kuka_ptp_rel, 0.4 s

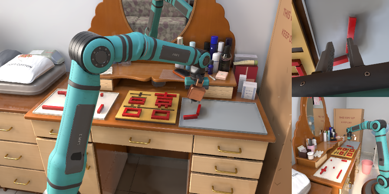R joints 44 15 95 0 70 130, 583 -505 67, 0 1 -100, 10 -100 -1, 26. Camera -555 -416 696, 87 12 -48, 13 -99 -2

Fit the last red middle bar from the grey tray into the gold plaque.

PTP_REL {A1 0.78, A2 1.38, A3 -0.65, A4 -0.07, A5 -0.78, A6 -2.16}
